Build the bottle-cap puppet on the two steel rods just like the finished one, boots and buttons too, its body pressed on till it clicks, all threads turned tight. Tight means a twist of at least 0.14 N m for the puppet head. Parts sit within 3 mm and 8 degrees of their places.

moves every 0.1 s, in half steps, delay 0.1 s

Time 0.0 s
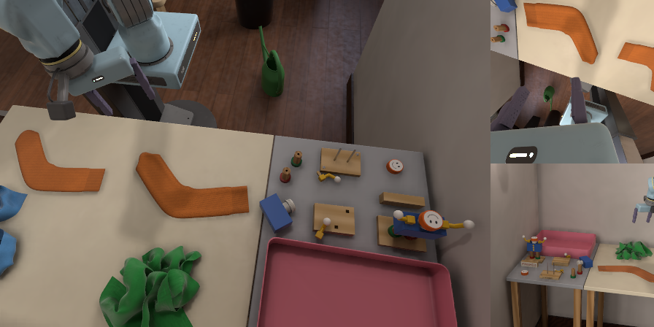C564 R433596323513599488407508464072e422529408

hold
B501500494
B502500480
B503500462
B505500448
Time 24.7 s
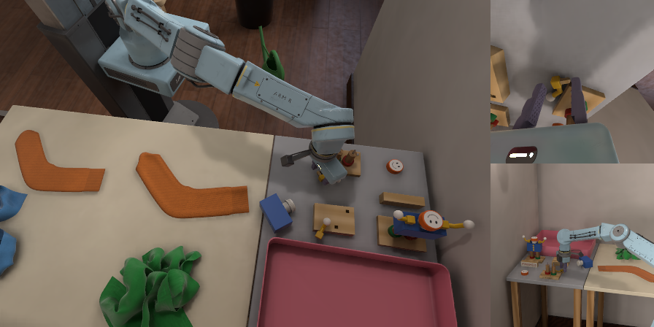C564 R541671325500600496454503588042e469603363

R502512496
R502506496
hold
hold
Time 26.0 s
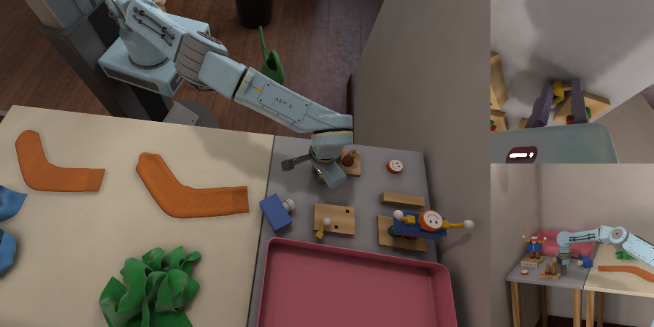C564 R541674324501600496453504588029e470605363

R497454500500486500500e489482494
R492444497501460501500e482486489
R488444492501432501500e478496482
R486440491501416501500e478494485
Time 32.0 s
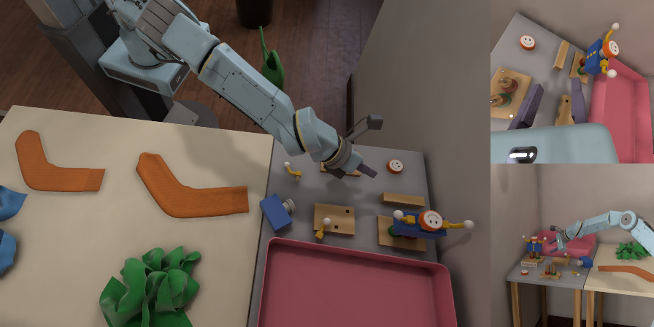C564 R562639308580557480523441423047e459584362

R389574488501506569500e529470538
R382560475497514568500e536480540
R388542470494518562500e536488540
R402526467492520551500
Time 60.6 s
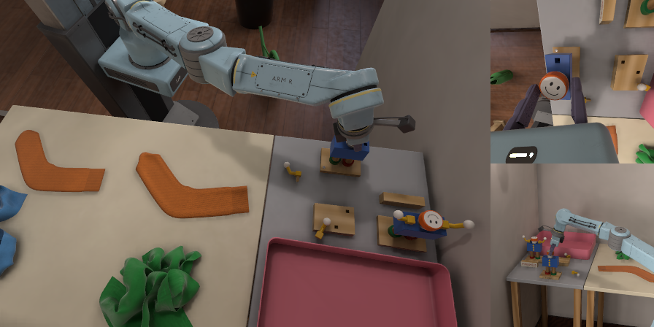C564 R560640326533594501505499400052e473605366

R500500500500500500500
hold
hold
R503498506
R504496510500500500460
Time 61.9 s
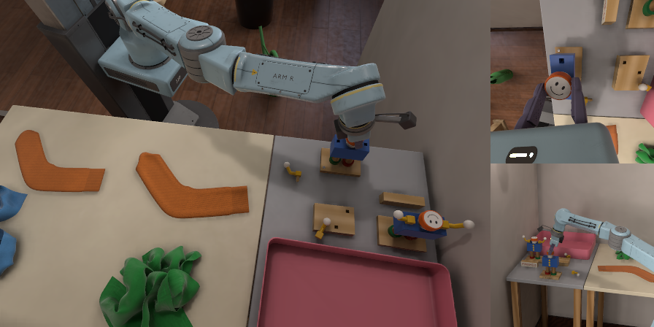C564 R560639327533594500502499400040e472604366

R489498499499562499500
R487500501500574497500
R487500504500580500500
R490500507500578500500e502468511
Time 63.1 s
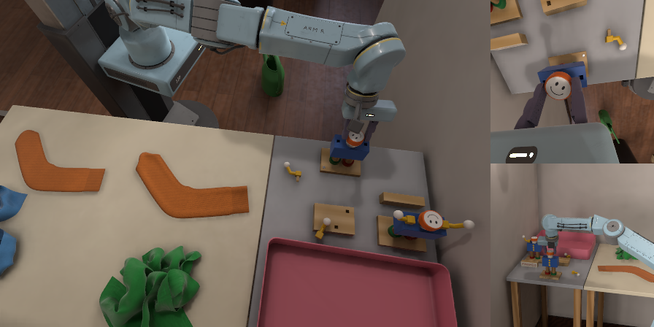C564 R554640332493594466402499519040e480592377

R497502508
R496500501500492500500
R495500491501466499500
R496500484501440499500
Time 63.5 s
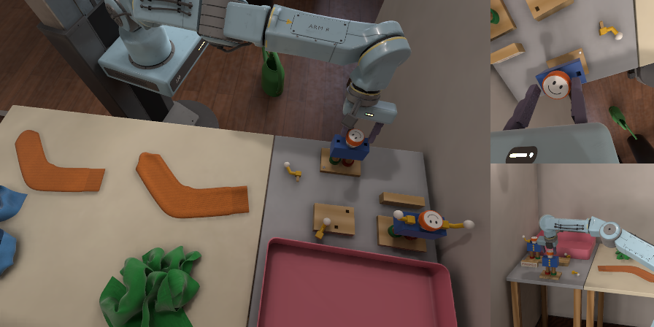C564 R554640333490593466403499526052e483594380

R502500482500418500500e439480445
R505500482500408500500
R507500480501410499500
R509498483501414499500
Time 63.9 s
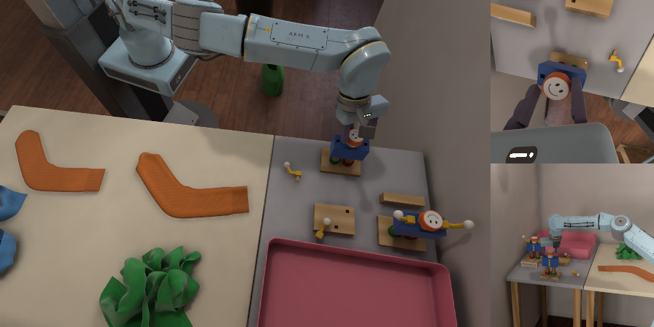C564 R554640329511594467406499465052e471590369

R512500486500418500500
R513500488500418500500
R513500491500420500500
R515502492500420500500e509548492
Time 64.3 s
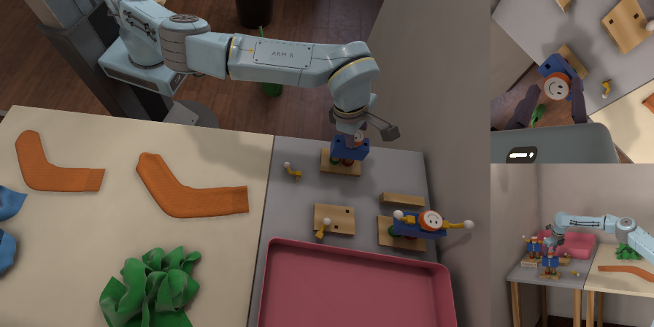C564 R557640327528594480445499417052e465594362

R516502496500422500500
R514504498501430501500
R513500499500442500500
R508502500500464500500
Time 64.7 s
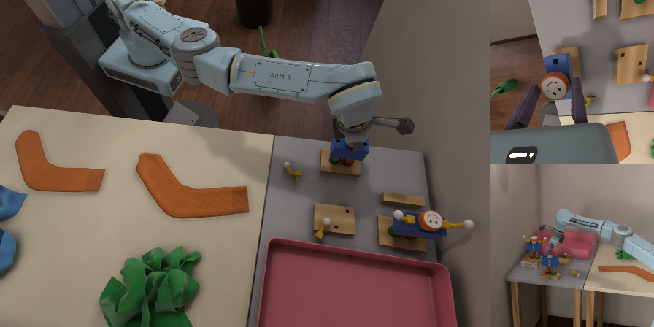C564 R560640326534594498496500400052e470603363

hold
hold
R500500500500500500500
hold
hold
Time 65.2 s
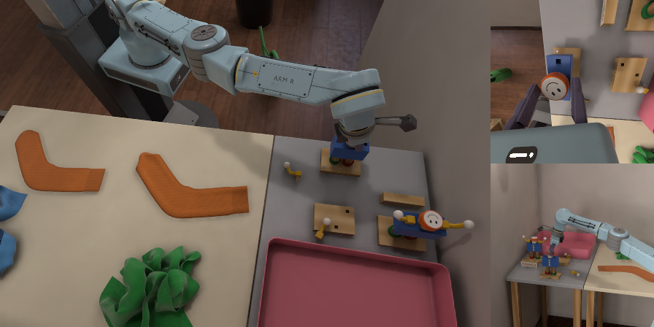C564 R560640326534594502507500400052e475605367

R498500504
R500498508499500501460
R498496507499500501460
R501498504500500500460
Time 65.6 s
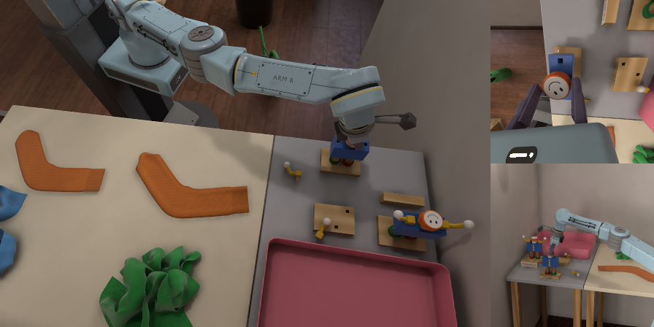C564 R560639327533594501507499400045e473605366

R500500500501500499490
R500500500500500500490
R500500500500500500490
hold
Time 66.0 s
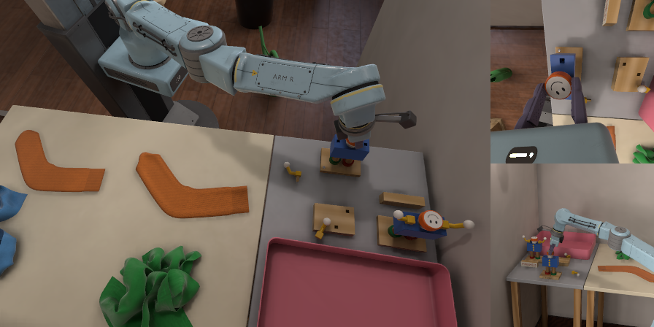C564 R560639328533594501507499400040e473604366

R496500498500518500500
R493500498500542500500
R489500499500562500500
R487500501500572500500
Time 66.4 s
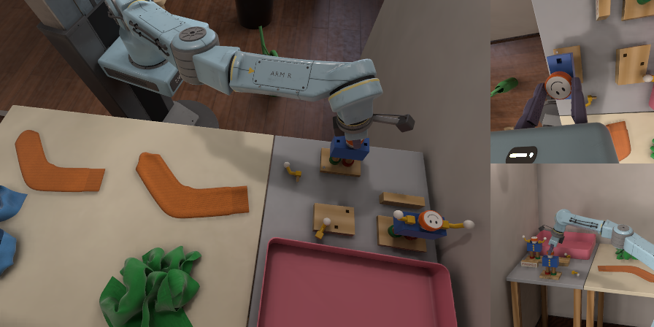C564 R559640327533594495486499401040e469603363

R487500504500578500500
R487500506500580500500
R488500508500580500500e508468517
R491502511500582500500e521476526
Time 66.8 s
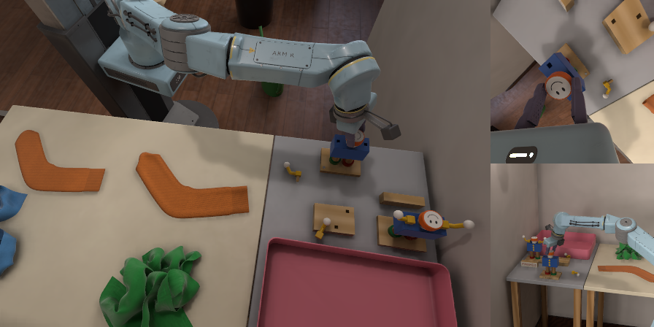C564 R556640328525594476433499426040e465594362

R491502514500586500500e534480534
R494502517499590501500
R495502518499592501500
R498504518500588500500
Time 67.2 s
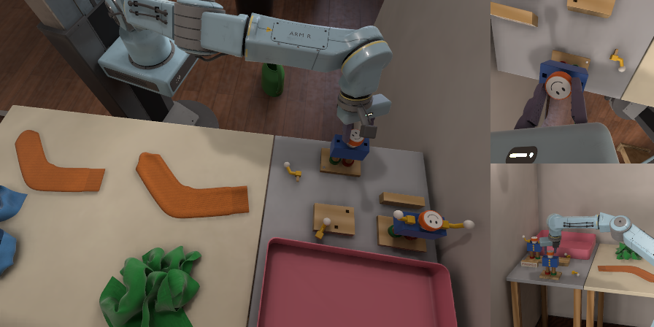C564 R554640331506594465402499482040e472590370

R501504516501574501500
R501504513501552501512
R497504508500526500500
R496502504497500503500
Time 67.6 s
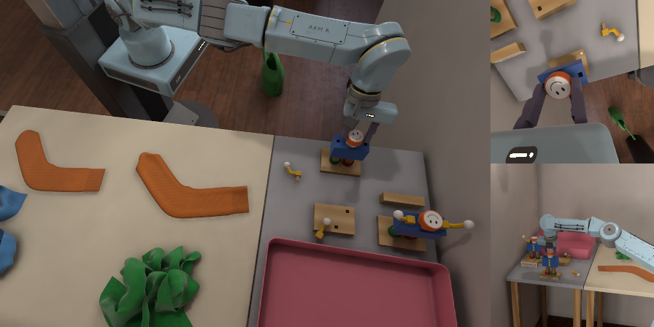C564 R554640333489594466405500530045e484595380

R495498494490474504500
R498498489486448502500
R499498482492426500500e432464446
R504498480497414500500e428486439
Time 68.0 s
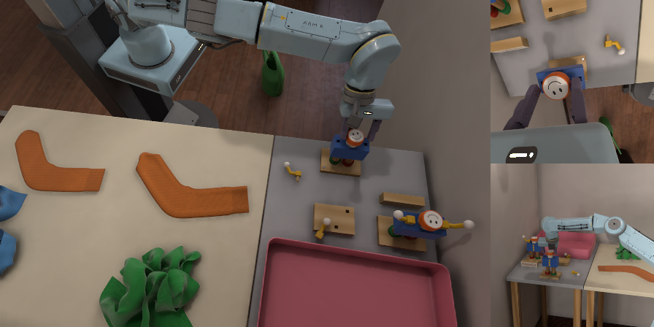C564 R553640332498591458400499504052e478589377

R507500480500410500500
R509498483501410499500
R511500485501418499500
R513500488500424500500
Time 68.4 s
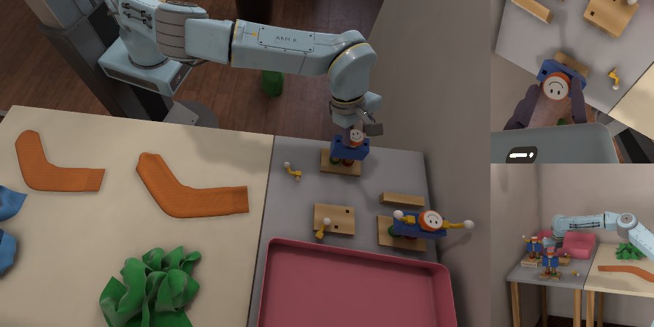C564 R555640328524591465419499441052e464588364

R513500491500424500500e479546471
R513500491501424499500e493552477
R513502491501424499500e506550489
R516500496500424500500e524546505
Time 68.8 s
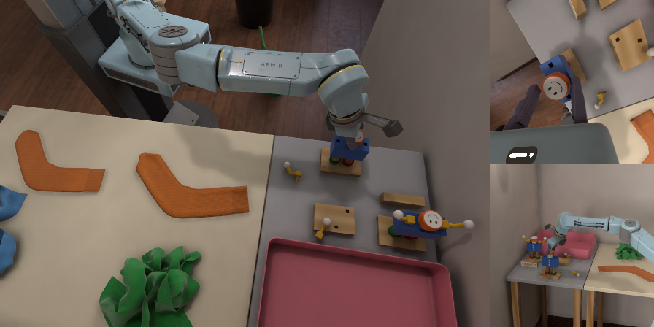C564 R558640326539591484464499407052e460597358

R517500501499424501500e547550522
R514504501500438500500e557538532
R510506502500452500500
R506502503500468500500
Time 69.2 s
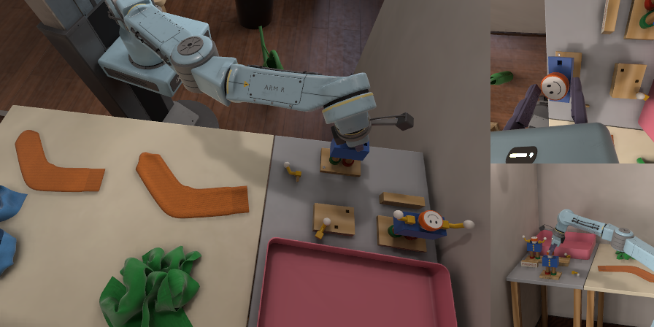C564 R561640326541591506514500401052e468607362

hold
hold
hold
hold
R501498504
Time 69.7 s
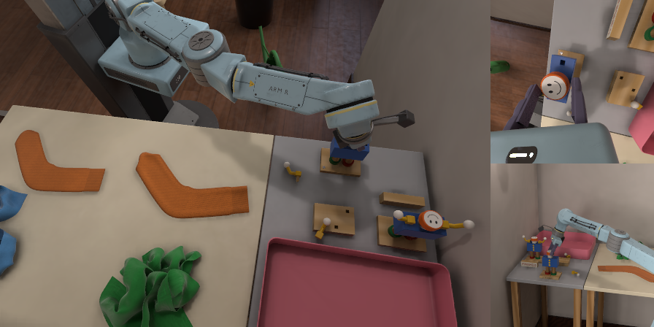C564 R561640326540591510524500403052e474608366

R500498508499500501460
R498498507499500501460
R500500503500500500460
R500500500500500500460
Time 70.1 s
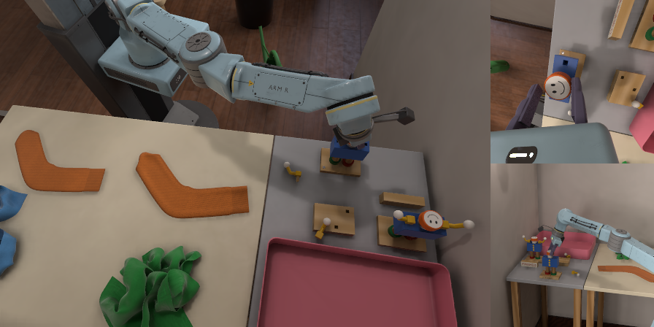C564 R561640328540591509524499403044e472607365

R500502500500500500490
R500502500500500500490
R499500499500504500490
R497500497500522500500
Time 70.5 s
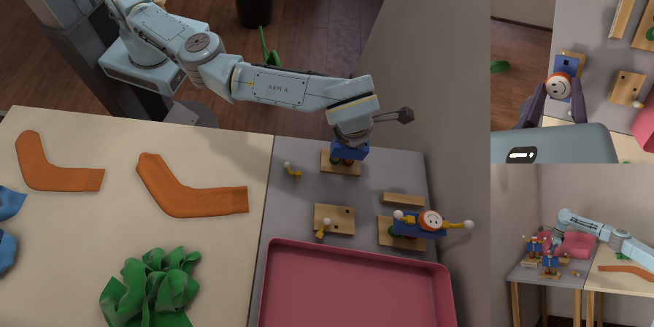C564 R561640328540591509524499403040e472607365

R493500495499544499500
R489500497499562499500
R487500498500572500500
R487500501500574500500e472466490
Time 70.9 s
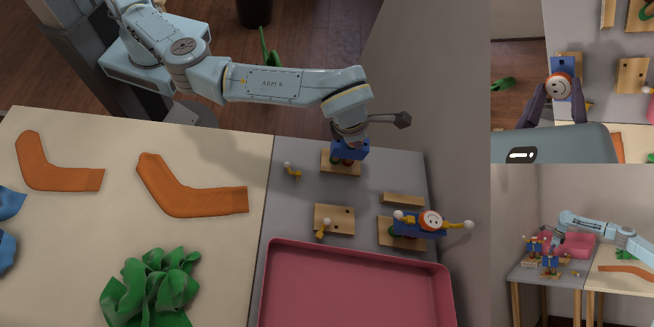C564 R560640327541591497495499400039e464605358

R487500504500576500500e487464501
R488502505500574500500
R490502507500576500500
R490502509500578500500
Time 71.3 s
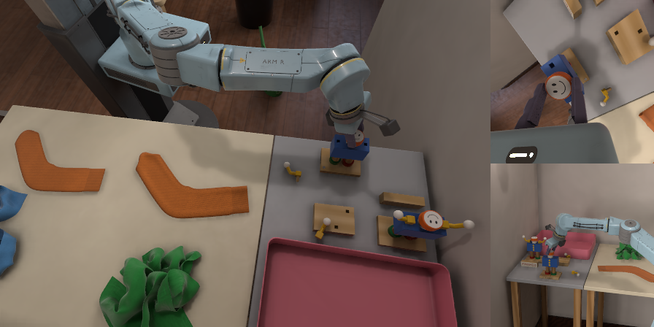C564 R557640328534591475442499418039e460597358

R492502512499582501500
R494504514500584500500e553484546
R495504515500590500500e564500552
R498504515501584501500e567512558
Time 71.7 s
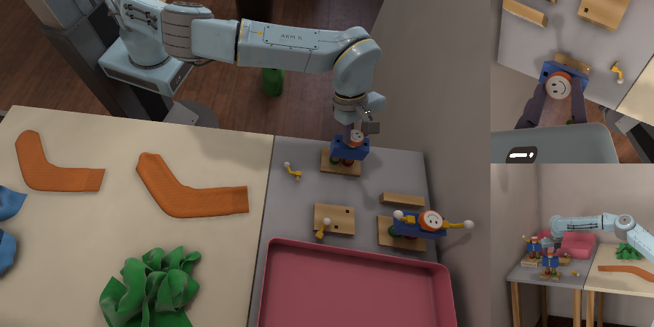C564 R555640330513590459406499467039e468590367

R499504514500572500500e564522552
R499504511499552501512
R497504508501524501500
R494504503506496500500
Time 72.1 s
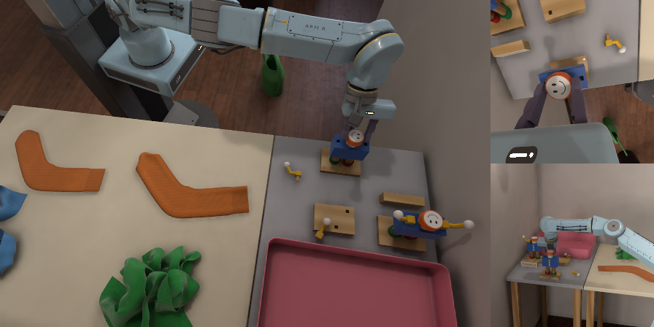C564 R554640332491590457402499519040e481593378

R495502494511470498500
R499502487514446498500
R504500483511424501500
R505500482506412500500
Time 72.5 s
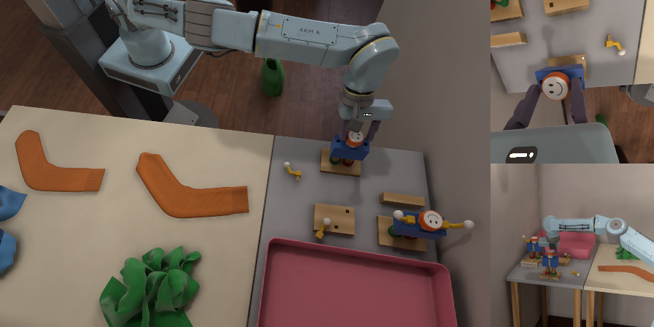C564 R553640332499593463400499500052e475592373

R506498483503412500500e451518453
R509498483501414499500
R512502486500418500500
R512502489500420500500
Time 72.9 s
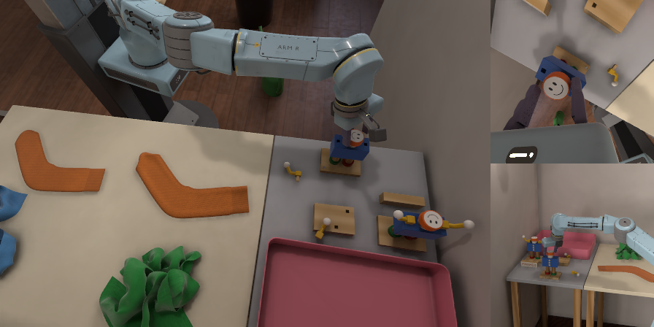C564 R555640328520594472421499439052e466595363

R515500492500422500500
R515502492500420500500
R516502496500426500500
R513502499500440500500
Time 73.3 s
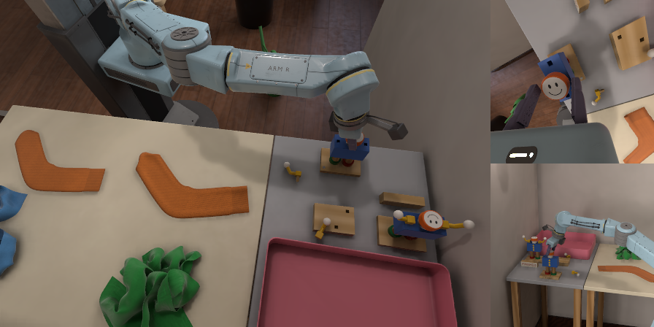C564 R558640326532594489470499405052e466602361

R508502500500458500500
R503502500500482500500
hold
R500498500
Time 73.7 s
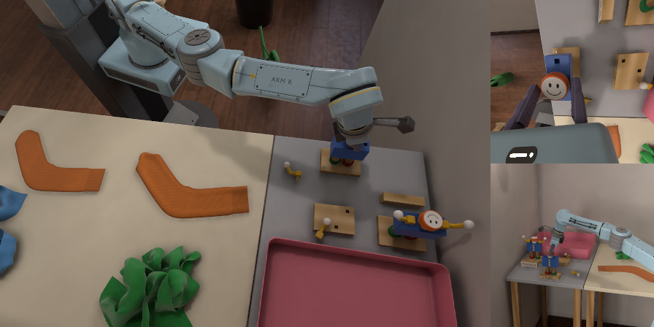C564 R560641326534594500501499400052e472605365

hold
hold
R501498504
R501498507500500500460
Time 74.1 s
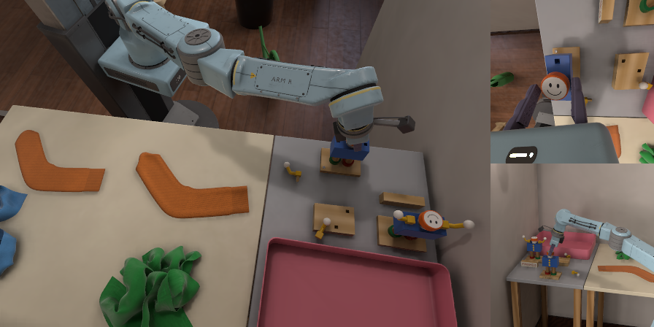C564 R560640326534594500501499400052e472605365

R501498507500498500460
R500500503500500500460
R500500500500500500460
hold
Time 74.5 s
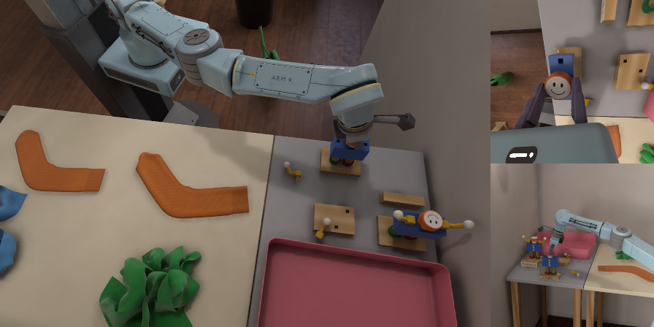C564 R560640327534594500501499400040e471605364

hold
R499500499500504500500
R496500498500522500500
R493500498500542500500e475490482
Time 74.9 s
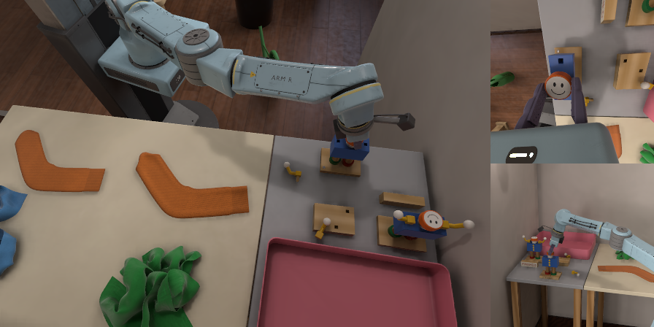C564 R560640327534594499500499400039e471605364

R490500501500560500500
R489500502500572500500
R488500505500578500500
R488500508500580500500e504468510
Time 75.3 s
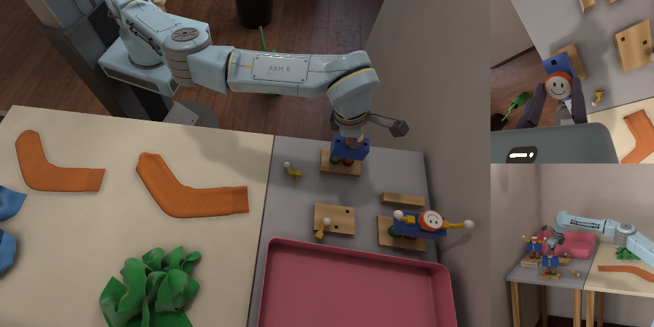C564 R558640328530594485459499409039e465600361

R490500509500582500500e515474519
R491500511500584500500
R492500512500582500500
R495502513500574500500
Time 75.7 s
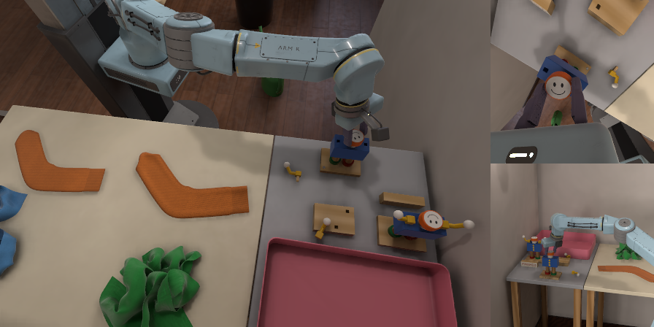C564 R555640329516594470414499449039e468594365

R498502513500566500500
R499502511500560500500
R499502511500552500500
R501502510500540500500
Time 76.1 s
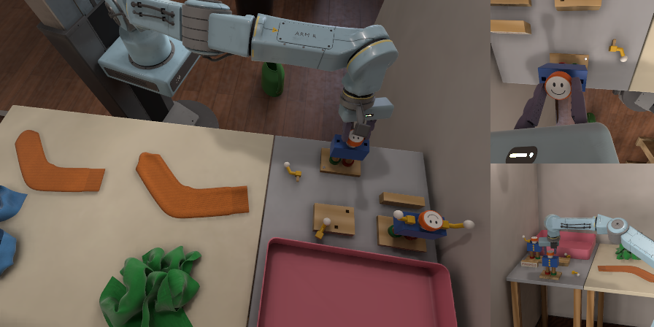C564 R554640331500594465400499497040e476592373

R501502507500528500500
R503502503501516499500
R501502501501508499500
hold
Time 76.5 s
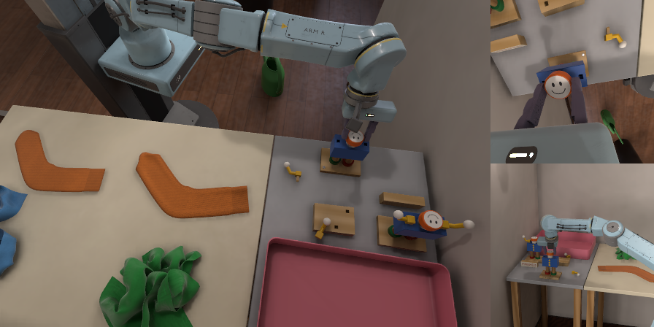C564 R554640333494594465401499516040e481594377

hold
R501502501500502500513
hold
hold
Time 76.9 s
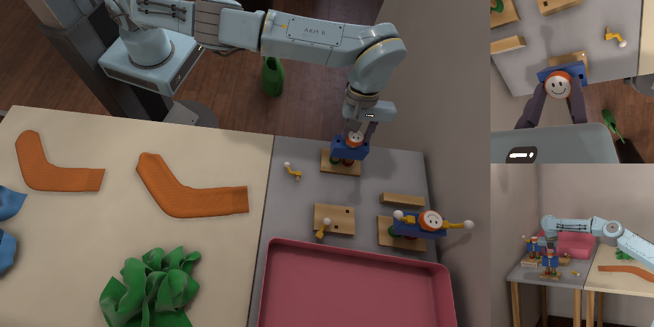C564 R554640333493594465402499517042e481594377

hold
R500494503
R498478510
R498466507499500499477
